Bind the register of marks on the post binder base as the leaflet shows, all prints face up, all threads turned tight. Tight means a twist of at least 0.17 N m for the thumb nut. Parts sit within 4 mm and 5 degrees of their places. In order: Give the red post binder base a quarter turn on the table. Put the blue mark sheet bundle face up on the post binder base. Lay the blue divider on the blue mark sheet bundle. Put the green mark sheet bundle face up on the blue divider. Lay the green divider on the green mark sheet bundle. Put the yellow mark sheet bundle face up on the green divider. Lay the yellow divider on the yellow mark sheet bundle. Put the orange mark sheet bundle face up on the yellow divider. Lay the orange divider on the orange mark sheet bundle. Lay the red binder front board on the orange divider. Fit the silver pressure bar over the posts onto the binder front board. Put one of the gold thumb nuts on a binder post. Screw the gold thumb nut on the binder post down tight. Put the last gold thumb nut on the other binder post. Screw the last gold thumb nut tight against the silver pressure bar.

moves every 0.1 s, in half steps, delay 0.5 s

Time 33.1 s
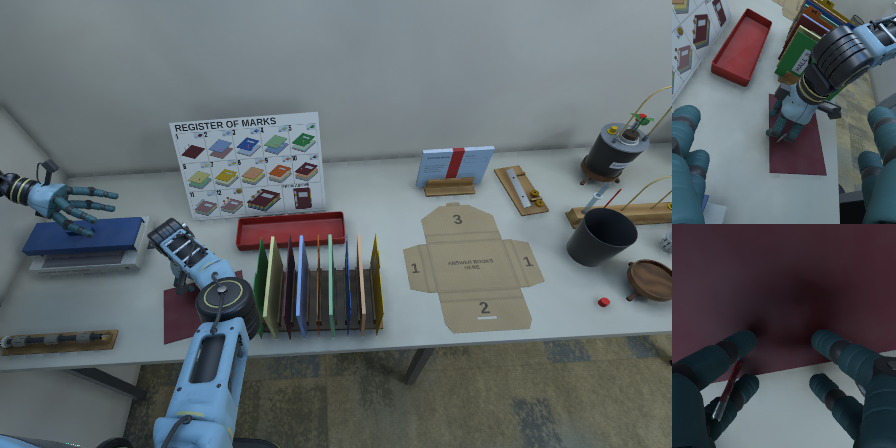C554 R402717362500600501400500499037t519473631i519527631m481527631r481473631e452640307 L358659377587549495519457412112t519566631i519434631m481434631r481566631e313649305

hold
Ri500501500
hold
R503496496500498500500
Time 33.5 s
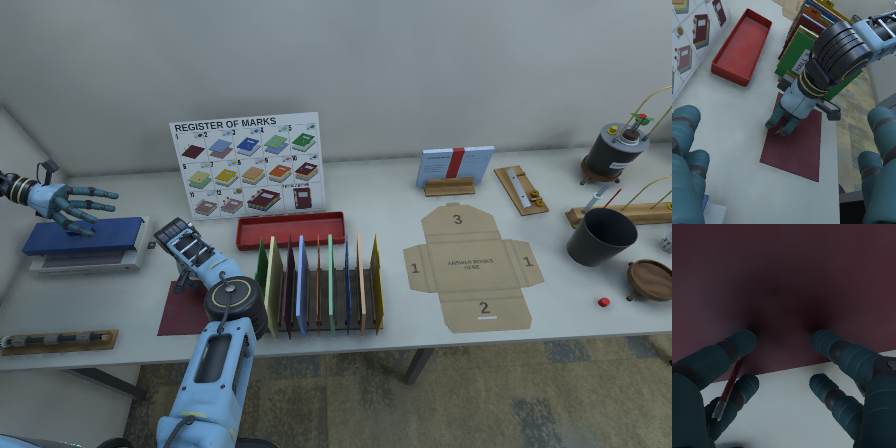C554 R406717362500600500402500521037t519473631i519527631m481527631r481473631e455640307 L358659377587549495519457412112t519566631i519434631m481434631r481566631e313650305

R503480496500488500500
R503458496500480500500
R501432496500480500500
R501412496t500501500i500499500m500499500r500501500
R500394498t500505499i500493499m500493499r500507499
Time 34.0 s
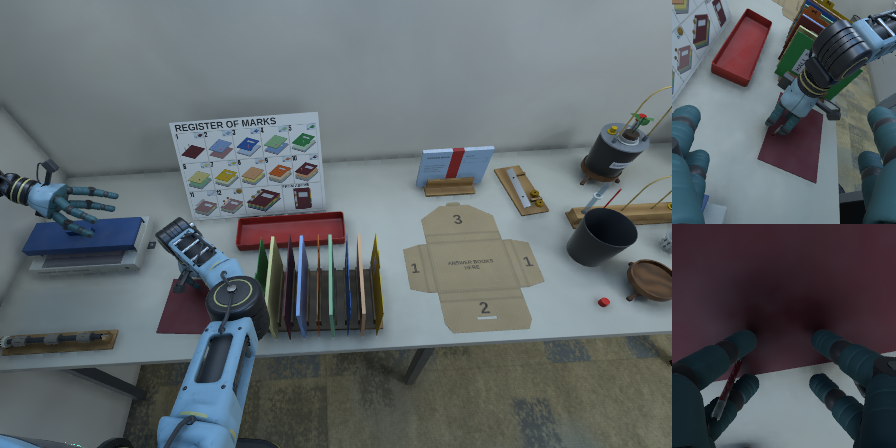C554 R406717362500600500402500522038t519473631i519527631m481527631r481473631e455640307 L358659377587549495519457412112t519566631i519434631m481434631r481566631e313650305

R502378498t500504500i500495500m500495500r500504500
R502368498t500508498i500488497m500488497r500512497e518436510
R503364496t500503500i500497500m500497500r500503500
R503360496t500506498i500490497m500490497r500510497
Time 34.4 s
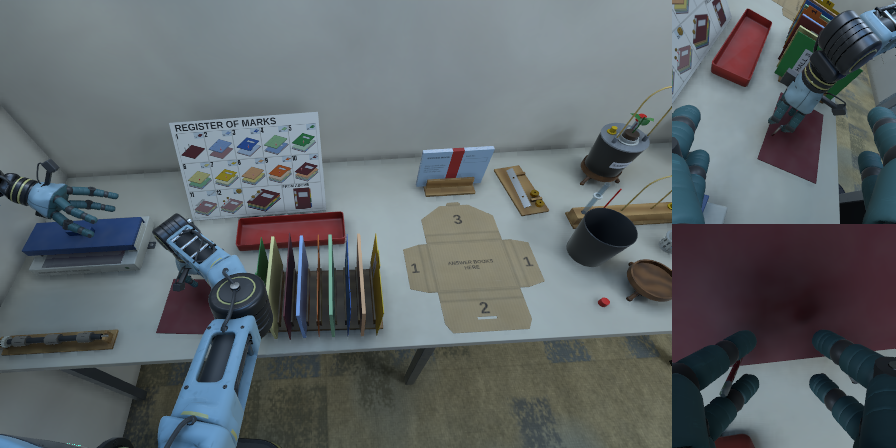C554 R406710362500600500401500513038t519473631i519528631m481527631r481473631e459636308 L358659377587549495519457412112t519566631i519434631m481434631r481566631e313650305

R505360497t500502501i500499501m500500501r500501501
R518364493t500505499i500491498m500491498r500509498
R535372491500498500500t500500501i500501502m500501502r500499502
R567396483500496500500t500504499i500494499m500494499r500506499
